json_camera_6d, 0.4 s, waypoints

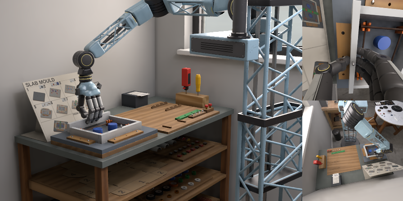R -291 82 2244, 7 98 19, 79 6 -61, 10, tips 0 -17 175, 30 16 177, 0 16 177, -30 16 177. Base. Camera 1543, -1 -97 -23
{"arm": {"position": [-0.291, 0.082, 2.244], "rotation": [0.606, -0.195, 0.771, 0.792, 0.059, -0.608], "gripper": 0.010, "thumb": [0.000, -0.017, 0.175], "index": [0.030, 0.016, 0.177], "middle": [0.000, 0.016, 0.177], "ring": [-0.030, 0.016, 0.177]}, "base": [0.000, 0.000, 0.000]}

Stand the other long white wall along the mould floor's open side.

{"arm": {"position": [-0.291, 0.097, 2.248], "rotation": [0.606, -0.195, 0.771, 0.792, 0.059, -0.608], "gripper": 0.000, "thumb": [0.000, 0.009, 0.161], "index": [0.030, 0.002, 0.171], "middle": [0.000, 0.001, 0.171], "ring": [-0.030, 0.002, 0.172]}, "base": [0.000, 0.000, -0.001]}
